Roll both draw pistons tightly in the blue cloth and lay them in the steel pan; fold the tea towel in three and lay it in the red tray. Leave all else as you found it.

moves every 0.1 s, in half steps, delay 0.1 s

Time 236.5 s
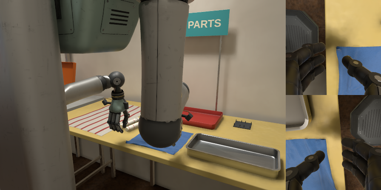C514 R525596446504600506444507418030t500475645i523523647m500523647r477523646e507544356 L470596481504600506556493582030t500525645i523477647m500477646r477477647e418543410

B505500500
B517500500
R502500501 B531501501
B542501501
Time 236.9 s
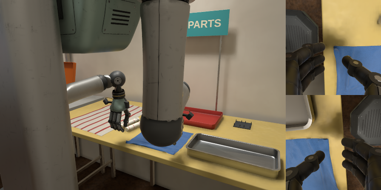C514 R527595449504600507444508418030t500475645i523523647m500523647r477523646e509544359 L472595484505600506556492582030t500525645i523477647m500477646r477477647e420543413

B549501501
B547501501
B540501501
B529500501
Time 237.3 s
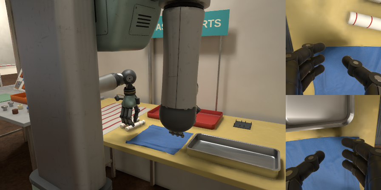C514 R539596468504600506444507417030t500475645i523523647m500523647r477523646e520544375 L484596503504600505556493583030t500525645i523477647m500477646r477477647e430543429

B514500501
hold
hold
hold
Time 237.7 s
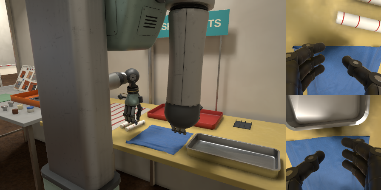C514 R541596471504600506444507417030t500475645i523523647m500523647r477523646e524544381 L486596506504600506556493583030t500525645i523477647m500477646r477477647e434543434

hold
hold
hold
hold
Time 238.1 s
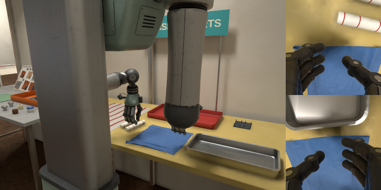C514 R542596472504600506444507417030t500475645i523523647m500523647r477523646e524544382 L486596506504600505556493583030t500525645i523477647m500477646r477477647e434543435

hold
hold
R486518504499500502500 L514516486499500502500
R474538512495500503500 L535536474495500503500
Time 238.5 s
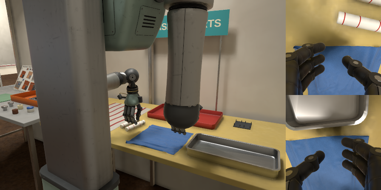C514 R540597472504600506444507417030t500475645i523523647m500523647r477523646e524544382 L487597505504600505556493583030t500525645i523477647m500477646r477477647e433543436

R465548517493502505500 L544548467493502505500
R463552519493502505500 L547552463493502505500
R468552513 L533552467495500503500
R479546506497500503500 L521546478
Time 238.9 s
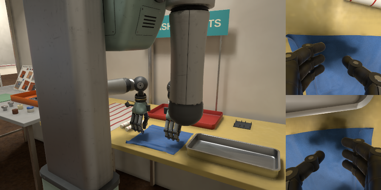C514 R533609475501600501443501418030t500475645i523523647m500523647r477523646e528544387 L496608498500600501557500582030t500525645i523477647m500477646r477477647e430544445

R490540499 L508540488500500500500
R496530499 L501530496
R501518498 L500518497
L501506498498500499500
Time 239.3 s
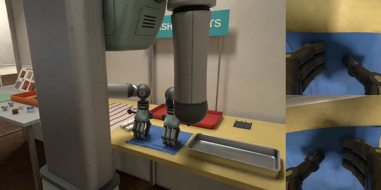C514 R532615476500600500443500418029t500476645i523523646m500523646r477522646e531543388 L497615497500600501557499582029t500524645i523477646m500477646r477478646e427544451

hold
Rt500499500 Lr500499500
L498504496
R495504493 L495504493
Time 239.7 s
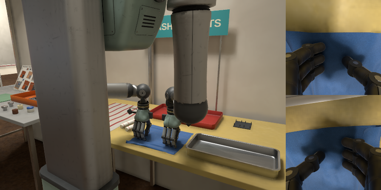C514 R532615476500600500443500418029t500476645i523523646m500523646r477523646e531543388 L497615497500600500557500582029t500524645i523477646m500477646r477477646e427544450

R492502488r500501501 L492502488
R485502477i500501501 L485502477t500501501
R480502468m500501501 L479502469
R476502464i500502501r500502501 L474502462i500499501
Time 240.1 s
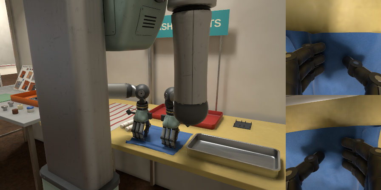C514 R530615473500600500443500418030t500475645i523522646m500523646r477522646e531544386 L496615494500600500557500582030t500525645i523477646m500477646r477477646e425544449

R476502464 L473502464
R476502464r500502501 L474502465
R476502464 L476502467t500499500
R477502462i500502500 L476502464
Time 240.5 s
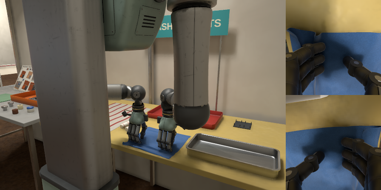C514 R524615465500600500443500418030t500475645i523522647m500522647r477522647e529544378 L490614486500600500557499582031t500526645i523477647m500477646r477477646e417543443

R476502464i500503500r500503500 L474502465
R477500465 L476500467i500499500
R482494472 L481494473t500498500
R493478489i500500501m500502500 L493478489
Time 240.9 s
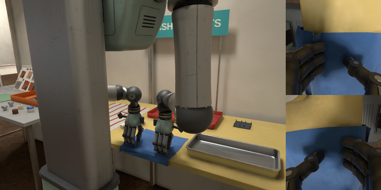C514 R520615459500600500443500418030t500475645i523525647m500523647r477524647e529543372 L486614480500600500557500582030t500525645i523477647m500477646r477477646e412542440

R506460508i500499500m500501500r500499500 L508460509t500499500
R521458531i500498500 L522460529
R535466548m500499500 L534466547t500501500i500501500
R545480564r500499500 L544480563
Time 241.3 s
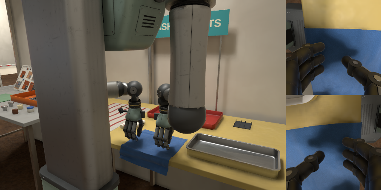C514 R524607465500600500443500418031t500475645i523524647m500524647r477524647e524544377 L490606485500600500557500582029t500524645i523476647m500477646r477477646e423543435

R548494570 L548494570
R550498571 L550498571
R547498568 L547498568
R539498554 L539498554
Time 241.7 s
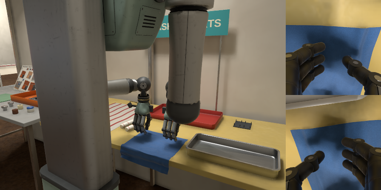C514 R535606480499600500443499418030t500475645i523523647m500523647r477523647e527543392 L500606501500600499557501582030t500525645i523477647m500477646r477477646e436544446

R527496539 L527496539
R514498517 L513496519
hold
L500498497
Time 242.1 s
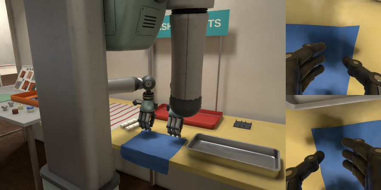C514 R538606485500600500443500417030t500475645i523523647m500523647r477523647e529542398 L504606506500600500557500582030t500525645i523477647m500477646r477477646e439543452

R498498499
hold
hold
R500500500 L500500500
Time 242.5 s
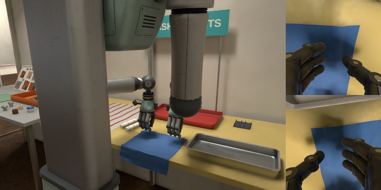C514 R538606485500600500443500418030t500475645i523523647m500523647r477523647e530542398 L504606506500600500557500582030t500525645i523477647m500477646r477477646e439543452

R500500500 L499500502
hold
hold
R501498498
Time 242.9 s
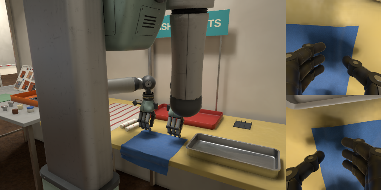C514 R538606486500600500443500418030t500475645i523523647m500523647r477523647e530542398 L504606507500600500557500582030t500525645i523477647m500477646r477477646e439543452

hold
hold
hold
hold
R500518500 L501518498
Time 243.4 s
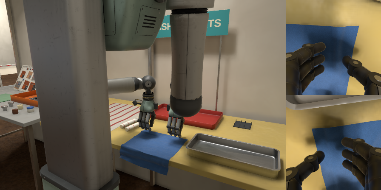C514 R539606486500600500443500418030t500475645i523523647m500523647r477523647e530542398 L504606507500600500557500582030t500525645i523477647m500477646r477477646e439543452

R502536501 L501536498
R503542500 L500542500
R502536501e514498502 L502536501
R503520503501502498500 L503520503
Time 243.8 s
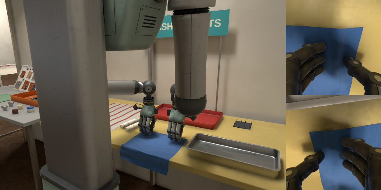C514 R539613486500600500443500418030t500475645i523523647m500523647r477523647e533542399 L505613507500600500557500582030t500525645i523477647m500477646r477477646e436543457

R506506505 L506506505e503500505
R511502515 L511504515e514498512
R518502525 L518502525
R523502532 L523502532i500499500
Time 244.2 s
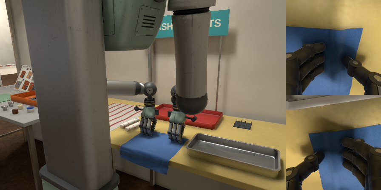C514 R541615490500600500443500418030t500475645i523523647m500523647r477523647e535540403 L507615510500600500557500582029t500524645i523477647m500477647r477477646e438542462

R524502533 L523502532
R524502531 L522502529
R522502529 L522502529t500503501
R522502529 L522502529
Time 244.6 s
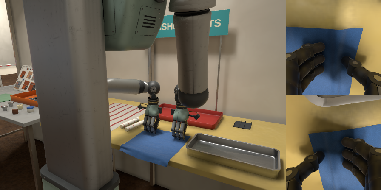C514 R546615497500600500443500418030t500475645i523523647m500523647r477523647e538538411 L512615518500600500557500582028t500523644i523477647m500477647r477477646e443540468

R522502529 L522502529t500504501
R523502532 L522502529
R521498531 L521500528
R514486517i500500499 L513486519
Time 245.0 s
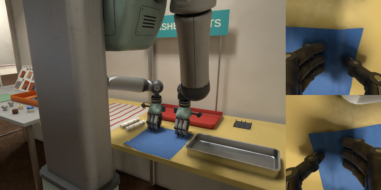C514 R551615504500600500443500418030t500475645i523523647m500523647r477523647e542534418 L517615524500600500557500582029t500524645i523477647m500477647r477477646e448537475

R502466504 L505468504t500504501i500501500
R491444489i500501500 L495444488t500501500
R484434479i500500501 L488434477t500499500
R490456481 L489454483
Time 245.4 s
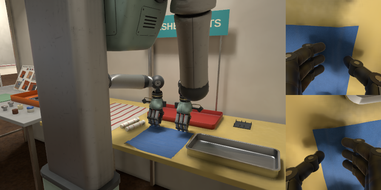C514 R551607504500600500443500418030t500475645i523523646m500523647r477523647e540535417 L517606524500600500557500582032t500527645i523477647m500477647r477477646e449538472

R496484492 L495484493t500498500
hold
hold
hold
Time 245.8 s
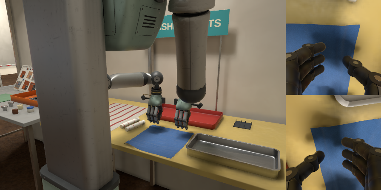C514 R550603502500600500443500418030t500475645i523523647m500523647r477523647e537536415 L516603523500600500557500582030t500525645i523477647m500477647r477477646e450538468

hold
R497496495 L498496493
R497496495 L498496493
L498496496
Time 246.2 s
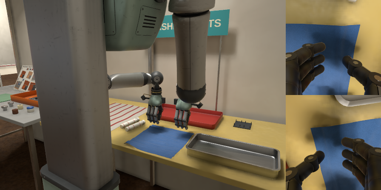C514 R550603502501600500443501418030t500475645i523523647m500523647r477523647e537536414 L516603522500600500557500582030t500525645i523477647m500477647r477477646e450539468

hold
hold
hold
R496494481500498500500t500497500i500503500m500503500r500503500 L488496498500488500500t500502500i500497500m500498500r500498500
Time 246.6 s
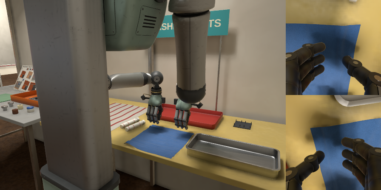C514 R550603502500600500443500418030t500475645i523523647m500523647r477523647e537536414 L515603522500600500557500582030t500525645i523477647m500477647r477477646e450539467

R491490461t500494500i500507500m500506500r500506500 L476494501500472500500t500503500m500497500r500497500
R488484440500498500500t500492500i500509500m500509500r500508500 L463492503500454500500i500497500
R485480425500498500500 L454488505500442500500
R485480419500496500500 L450488507502438501500
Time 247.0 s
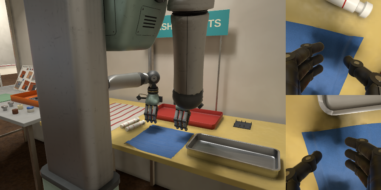C514 R548600493500600500444500417042t500469645i523530647m500530647r477529647e533539408 L510601523500600500534500594035t500527645i523475647m500474647r477474646e448540464

R485482419 L450490507502436501500
R488484419499496502500r500501500e456512434 L453496510500434500500
R488484419t500499500 L454500511500436500500
R490488418 L456502512500438503500
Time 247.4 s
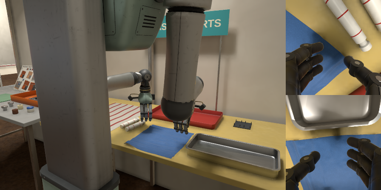C514 R545597475500600501446500416048t500467645i523532647m500532647r477532647e523543393 L499600525501600500486501599036t500528645i523474647m500474647r477474646e444542458

R492494420498500499500 L457502514500436503500
R494496417 L457502514500436500500
R494496417 L458504512500438500500
R496498434 L467504508502450501500
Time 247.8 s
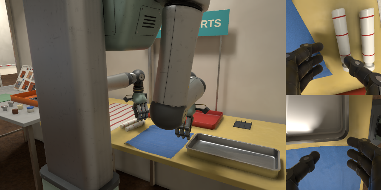C514 R544595456500600500446500416048t500467645i523532647m500532647r477532647e512542375 L489601529500600499438501578036t500528645i523474647m500474647r477474646e439543455

R497498451 L475502508502464501500
R498498477 L488500505502482501500
R499500492
L500498497500500500500
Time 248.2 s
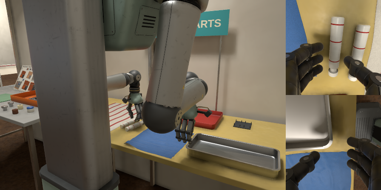C514 R543595449500600500446500416048t500467645i523532647m500532647r477532647e509541370 L486601530500600500425500566036t500528645i523474647m500474647r477474646e437543455

L500498497
hold
hold
R498498499
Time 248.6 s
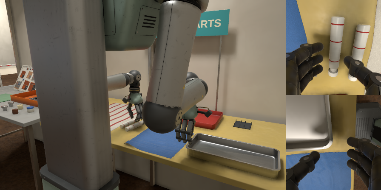C514 R543595449500600500446500416048t500467645i523532647m500532647r477532647e509541370 L486601530500600500425500567036t500528645i523474647m500474647r477474646e437543455

R500500500 L500500500
hold
R500500500
hold
hold
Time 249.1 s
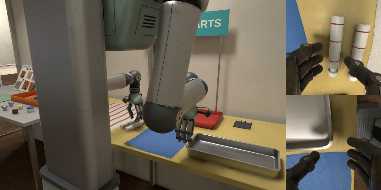C514 R543595449500600500446500416048t500467645i523532647m500532647r477532647e509542370 L486602530500600500425500567036t500528645i523474647m500474647r477474646e437543455

L500512503
L499526507
L499536507
L500538503
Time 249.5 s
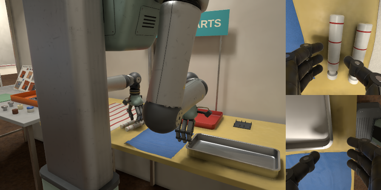C514 R543595449500600500446500416048t500467645i523532647m500532647r477532647e509542370 L486607532500600500425500567036t500528645i523474647m500474647r477474646e437543457

L498536499
L500530497
L500518497
hold
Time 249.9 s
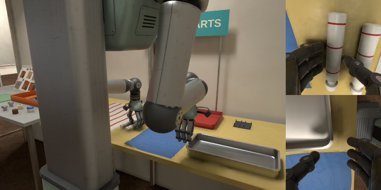C514 R543595449500600500446500416048t500467645i523532647m500532647r477532647e509542370 L486613532500600500425500567036t500528645i523474647m500474647r477474646e436543459

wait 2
Lt500496500i500504500m500503500r500503500
L498500499t500494500i500505500m500505500r500505500
Li500505500m500505500
Lt500494500i500505500m500505500r500505500
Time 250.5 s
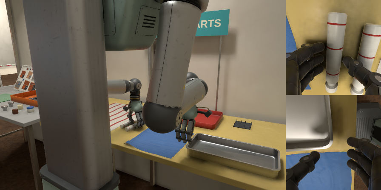C514 R543595449500600500446500416048t500467645i523532647m500532647r477532647e509542370 L486614532500600500425500567029t500524645i523478647m500477647r477477646e435543459

Lt500494500i500505500m500505500r500505500
Lt500499500i500501500m500505500r500505500
Lt500496498i500502499m500501499r500501499
L500500497t500490496i500505498m500503498r500503498
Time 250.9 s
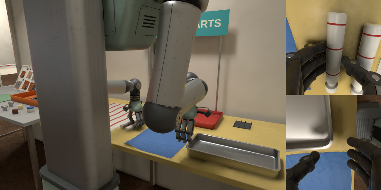C514 R543595449500600500446500416048t500467645i523532647m500532647r477532647e509542370 L486613532500600500425500567024t500522646i523480647m500480647r477481647e435543459

Lt500484494i500507498m500506498r500505498
Lt500483494i500508498m500507498r500507498
L498496499m500508498
L498486499t500485494
